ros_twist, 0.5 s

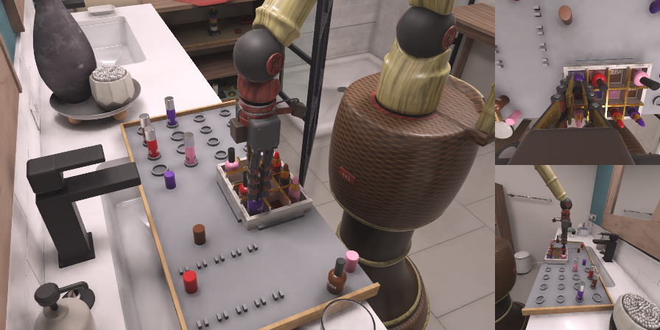R 548 74 106, 1 0 -100, -15 -99 0, 14. Base. Camera 874 585 648, -40 -67 -63, -86 52 0

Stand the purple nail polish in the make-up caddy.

twist: {linear: {x: 0.000, y: 0.000, z: -0.005}, angular: {x: 0.00, y: 0.00, z: 0.00}}
gripper: {position: 0.009}
cmd_vel: {linear: {x: 0.000, y: 0.000}, angular: {z: 0.000}}
